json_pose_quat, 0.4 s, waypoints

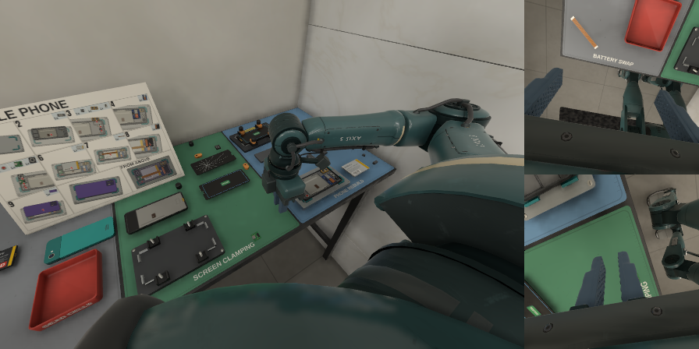R 331 -242 74, 0 -1 -100, -99 17 0, 17. L 356 326 273, 0 0 -100, 0 -100 0, 110. Base. Head -32 45. Camera 99 -43 483, 60 -37 -71, -53 -85 0
{"right": {"position": [0.331, -0.242, 0.074], "rotation": [0.004, 0.645, -0.764, 0.002], "gripper": 0.017}, "left": {"position": [0.356, 0.326, 0.273], "rotation": [0.000, -1.000, 0.000, 0.000], "gripper": 0.110}, "base": [0.000, 0.000, 0.000], "head": [-0.555, 0.784]}

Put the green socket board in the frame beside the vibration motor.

{"right": {"position": [0.320, -0.164, 0.061], "rotation": [0.004, 0.688, -0.725, 0.003]}, "head": [-0.552, 0.784]}
